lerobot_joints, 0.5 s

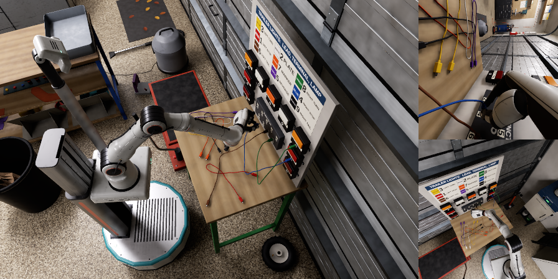R joints -8 38 94 -78 -51 7, 782 266 145, 76 23 -61, -29 96 -1, 0, tips 22 50 176, 23 80 178, 9 64 88, -14 61 79, -31 60 72. Torso joints 578. Base. Camera 557 -707 1564, -2 53 -85, 100 -5 -5
{"j1.pos": -8.2, "j2.pos": 37.7, "j3.pos": 93.6, "j4.pos": -77.6, "j5.pos": -50.7, "j6.pos": 6.9, "grip.pos": 0, "thumb_x.pos": 21.6, "thumb_y.pos": 50.5, "thumb_z.pos": 176.3, "index_x.pos": 22.7, "index_y.pos": 79.9, "index_z.pos": 178.1, "middle_x.pos": 8.9, "middle_y.pos": 64.2, "middle_z.pos": 88.4, "ring_x.pos": -14.1, "ring_y.pos": 61.1, "ring_z.pos": 79.2, "little_x.pos": -31.2, "little_y.pos": 59.5, "little_z.pos": 72.3, "t1.pos": 578.1, "forward.pos": 0.0, "left.pos": 0.0, "turn_left.pos": 0.0}

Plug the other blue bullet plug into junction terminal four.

{"j1.pos": -8.1, "j2.pos": 37.7, "j3.pos": 93.5, "j4.pos": -77.7, "j5.pos": -50.8, "j6.pos": 7.1, "grip.pos": 0, "thumb_x.pos": 22.6, "thumb_y.pos": 58.7, "thumb_z.pos": 174.0, "index_x.pos": 23.9, "index_y.pos": 71.0, "index_z.pos": 175.1, "middle_x.pos": 8.8, "middle_y.pos": 64.1, "middle_z.pos": 88.2, "ring_x.pos": -14.3, "ring_y.pos": 61.4, "ring_z.pos": 78.8, "little_x.pos": -30.4, "little_y.pos": 58.8, "little_z.pos": 72.3, "t1.pos": 578.1, "forward.pos": 0.0, "left.pos": 0.0, "turn_left.pos": 0.0}
